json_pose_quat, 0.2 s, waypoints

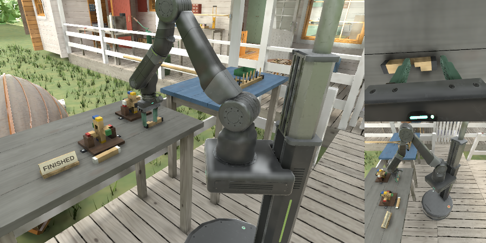R 444 -302 873, 1 0 -100, 61 79 1, 61. Base. Camera 231 778 1404, 4 -90 -44, -100 -5 0
{"arm": {"position": [0.444, -0.302, 0.873], "rotation": [0.002, 0.322, 0.947, 0.003], "gripper": 0.061}, "base": [0.000, 0.000, 0.000]}

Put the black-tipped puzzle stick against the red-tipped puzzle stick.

{"arm": {"position": [0.444, -0.301, 0.867], "rotation": [0.002, 0.323, 0.947, 0.003]}}
